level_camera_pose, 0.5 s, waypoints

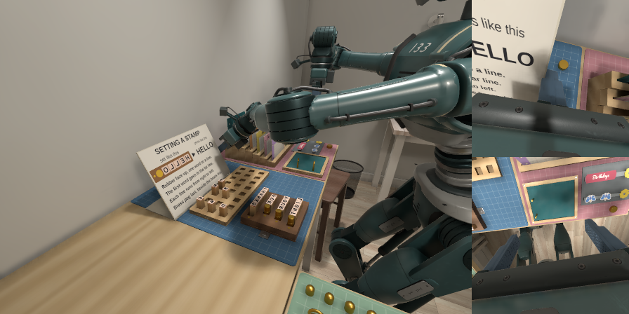R 273 156 791, 0 100 0, 38 0 92, 110. L -64 311 763, -62 71 32, 46 0 89, 0. Base. Camera 387, 0 40 91, 100 1 0
R568539448500600500538500592110 L484578441438571532546500589000 B500500500

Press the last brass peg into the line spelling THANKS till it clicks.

L482578438
